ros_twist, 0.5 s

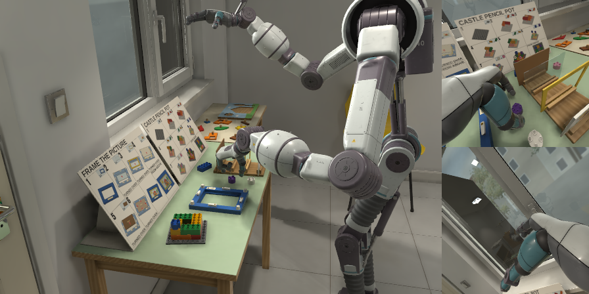R 822 -79 1348, 7 98 -21, 98 -3 19, 119, tips 21 -14 152, 30 130 154, 6 130 155. L 522 247 792, 4 -32 -95, -100 -3 -3, 38, tips 21 -18 153, 22 -98 155, 8 -55 93. Camera -133 1556 1510, 44 -81 -38, -89 -46 -3

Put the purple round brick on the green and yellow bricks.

right_twist: {linear: {x: 0.000, y: 0.000, z: 0.000}, angular: {x: 0.00, y: 0.00, z: 0.00}}
right_gripper: {position: 0.119}
right_thumb: {thumb_x: 0.000, thumb_y: 0.000, thumb_z: 0.000}
right_index: {index_x: 0.000, index_y: 0.000, index_z: 0.000}
right_middle: {middle_x: 0.000, middle_y: 0.000, middle_z: 0.000}
left_twist: {linear: {x: 0.000, y: 0.002, z: -0.012}, angular: {x: 0.00, y: 0.00, z: 0.00}}
left_gripper: {position: 0.031}
left_thumb: {thumb_x: 0.000, thumb_y: -0.013, thumb_z: 0.000}
left_index: {index_x: 0.000, index_y: 0.009, index_z: 0.000}
left_middle: {middle_x: 0.000, middle_y: 0.000, middle_z: 0.000}
